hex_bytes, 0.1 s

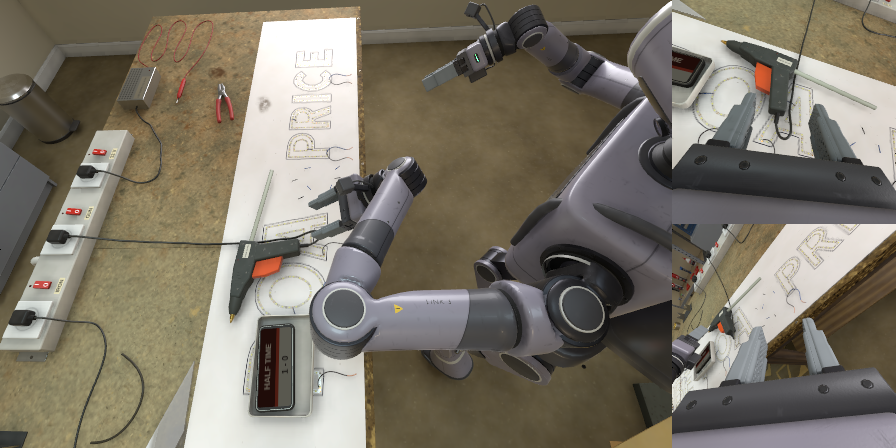R 193 552 657, -83 56 -3, 31 50 81, 43. L -72 619 332, -82 57 -8, -12 -3 99, 62. Camera 779, -5 89 46, 100 5 0

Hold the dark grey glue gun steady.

8008008008008008008BD800800800800800800583
